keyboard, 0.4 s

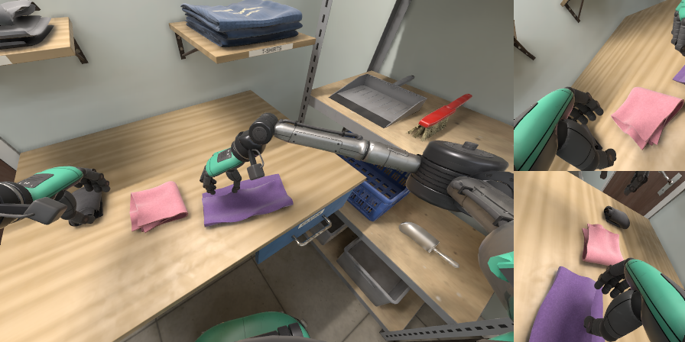R -83 438 327, 0 100 0, -100 0 -1, 44, tips 15 17 124, 21 76 126, 4 76 125, -13 76 122, -28 79 109. L -336 361 230, -1 99 17, 5 17 -98, 54, tips 15 -12 124, 21 -82 125, 4 -81 125, -13 -82 122, -28 -84 110. Base. Head -12 42. Camera 1318, 2 74 67, 100 -2 0

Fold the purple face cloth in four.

R> a29 f23 s11 q10 l2 L> a12 r6 s12 k1 z2 thumb 0 1 0 index 0 -1 0 little 0 -1 0
